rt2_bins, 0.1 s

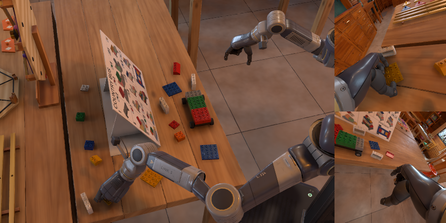R 431 -313 112, 0 0 -100, 100 7 0, 55, tips 15 -1 124, 15 94 125, 6 44 74, -10 40 66, -22 39 59. L 676 393 5, 24 -10 -97, -38 -92 0, 34, tips 15 -12 111, 16 -77 108, 6 -45 63, -10 -42 56, -22 -42 51. Base. Camera 272 844 1129, 25 -59 -77, -92 -38 0

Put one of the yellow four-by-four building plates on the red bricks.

0 128 128 128 128 128 128 108 128 128 128 128 128 128 128 128 128 128 128 128 128 128 128 128 128 131 128 128 128 206 128 128 128 128 128 128 128 128 128 128 128 128 128 128 128 128 128 128
